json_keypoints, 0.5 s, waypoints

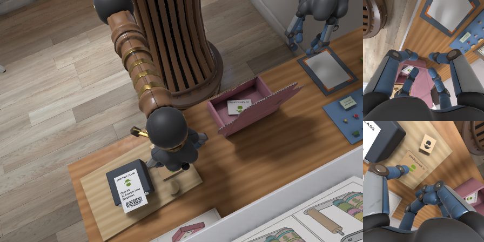R 690 -266 910, -1 0 -100, -3 100 0, 105, tips 0 -62 179, -15 0 151, 0 62 179, 25 0 113. L 554 255 977, 26 -13 -96, 25 97 -6, 46, tips 0 32 179, 33 0 179, 0 -33 178, -33 0 179. Base. Camera 837 -270 1601, -33 8 -94, 42 91 -7
{"right": {"points": [690.9, -266.9, 1030.4, 691.5, -328.6, 910.2, 688.2, -204.2, 910.7], "thumb": [0.0, -62.3, 179.0], "index": [-15.0, 0.0, 151.1], "middle": [0.0, 61.9, 178.9], "ring": [25.1, 0.0, 112.9]}, "left": {"points": [522.0, 270.4, 1092.0, 562.1, 286.7, 975.3, 545.5, 223.2, 979.2], "thumb": [0.0, 32.5, 178.7], "index": [33.0, 0.2, 178.8], "middle": [-0.4, -32.9, 178.5], "ring": [-32.6, 0.3, 178.7]}, "base": [0.0, 0.0, 0.000]}

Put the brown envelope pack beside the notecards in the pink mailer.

{"right": {"points": [692.8, -268.4, 1002.5, 695.1, -330.3, 882.2, 690.4, -205.7, 882.7], "thumb": [0.0, -62.1, 179.0], "index": [-17.1, 0.0, 149.1], "middle": [0.2, 61.6, 179.6], "ring": [25.6, 0.0, 113.3]}, "left": {"points": [521.3, 270.4, 1092.4, 561.4, 286.3, 975.7, 544.8, 223.3, 979.7], "thumb": [0.0, 33.1, 178.8], "index": [33.6, -0.5, 179.6], "middle": [-0.5, -32.9, 178.5], "ring": [-33.0, 0.2, 178.5]}}
